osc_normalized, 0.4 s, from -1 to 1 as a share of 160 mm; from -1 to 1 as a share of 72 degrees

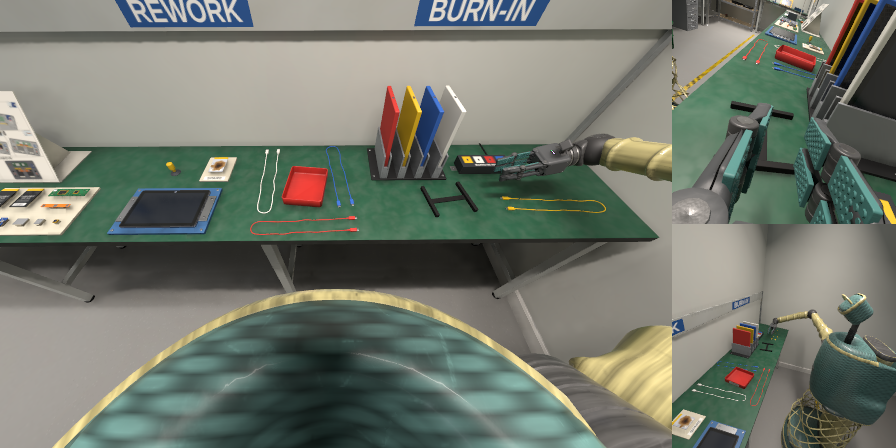R 680 -541 129, 2 95 -32, 100 -1 2, 32. Base. Camera 123 -2 607, 58 0 -81, 0 -100 0

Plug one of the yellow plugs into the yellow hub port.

[-0.021, -0.559, -0.141, 0.020, 0.013, -0.012, 0.42, 0.000, 0.000, 0.000]
